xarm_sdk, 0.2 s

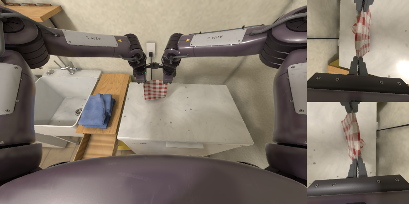R 608 -75 1066, 29 5 -96, 96 -2 29, 3. L 610 55 1065, 28 -11 -95, -96 2 -29, 3. Base. Head 0 56. Camera 129 0 1543, 55 0 -83, 0 -100 0
right.set_servo_cartesian([607.7, -75.2, 1066.0, 163.3, -2.9, 89.6])
right.set_gripper_position(25)
left.set_servo_cartesian([609.6, 55.3, 1064.9, -163.2, -5.6, -92.9])
left.set_gripper_position(20)
base.move(0.0, 0.0, 0.0)
head.move(0.0, 56.0)

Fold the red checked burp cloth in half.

right.set_servo_cartesian([588.9, -74.1, 1045.2, 162.9, -3.0, 89.6])
right.set_gripper_position(32)
left.set_servo_cartesian([590.8, 55.2, 1044.0, -162.8, -5.6, -92.9])
left.set_gripper_position(29)
